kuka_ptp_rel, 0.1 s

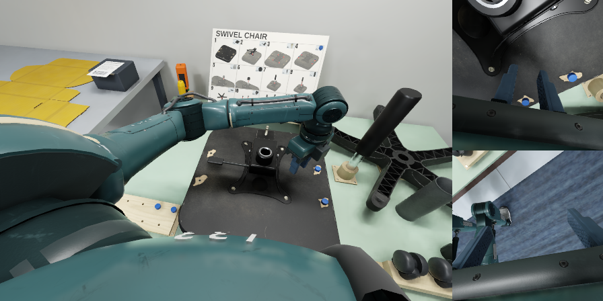R joints 86 105 -81 130 -86 94 -154, 267 -422 251, -1 0 -100, 0 -100 0, 110. L joints 67 15 -71 83 66 -99 -53, 487 37 151, 0 0 -100, 90 -43 0, 30. Torso joints 259. Base. Head 32 48. Camera 96 41 585, 57 35 -74, 52 -85 0

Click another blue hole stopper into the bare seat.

L: PTP_REL {A1 -1.35, A2 3.66, A3 0.52, A4 6.03, A5 0.45, A6 -0.85, A7 2.02}
